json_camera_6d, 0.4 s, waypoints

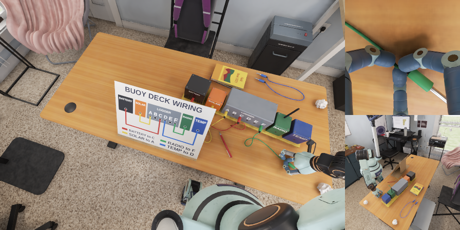R 541 222 788, -16 21 97, 62 78 -7, 6, tips 0 -18 132, 7 0 127, -8 0 128. Base. Head 17 66. Camera 817, 0 -40 -92
{"arm": {"position": [0.541, 0.222, 0.788], "rotation": [0.765, -0.593, 0.253, 0.625, 0.778, -0.066], "gripper": 0.006, "thumb": [0.000, -0.018, 0.132], "index": [0.007, 0.000, 0.127], "middle": [-0.008, 0.000, 0.128]}, "base": [0.000, 0.000, 0.000], "head": [0.300, 1.157]}

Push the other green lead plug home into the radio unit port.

{"arm": {"position": [0.539, 0.205, 0.758], "rotation": [0.596, -0.748, 0.292, 0.782, 0.623, -0.004], "gripper": 0.005, "thumb": [0.000, -0.018, 0.133], "index": [-0.007, 0.000, 0.117], "middle": [0.006, -0.001, 0.117]}, "base": [0.000, 0.000, 0.000], "head": [0.301, 1.157]}
